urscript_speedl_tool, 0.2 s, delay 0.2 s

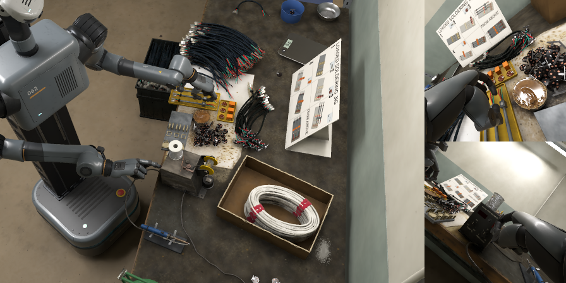R -185 1507 813, 65 76 -1, 76 -65 -1, 0, tips 35 77 94, 29 108 121, 6 40 64, -13 37 60. L 32 1530 1197, -1 100 0, -100 -1 -3, 9, tips 17 -28 107, 26 -64 109, 6 -44 75, -13 -40 67. Base. Camera 2322, 4 84 54, 100 -4 0

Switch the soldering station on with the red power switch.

speedl(in_tool([-0.007, 0.013, 0.006, 0.00, 0.00, 0.00]), a=5) # right
rq_move(255) # right
set_thumb([0.000, 0.000, 0.000]) # right
set_index([0.002, -0.011, 0.014]) # right
set_middle([0.000, 0.000, 0.000]) # right
set_ring([0.000, 0.000, 0.000]) # right
speedl(in_tool([0.000, 0.000, 0.000, 0.00, 0.00, 0.00]), a=5) # left
rq_move(230) # left
set_thumb([0.000, 0.000, 0.000]) # left
set_index([0.000, 0.000, 0.000]) # left
set_middle([0.000, 0.000, 0.000]) # left
set_ring([0.000, 0.000, 0.000]) # left
set_base([0.000, 0.000, 0.00])
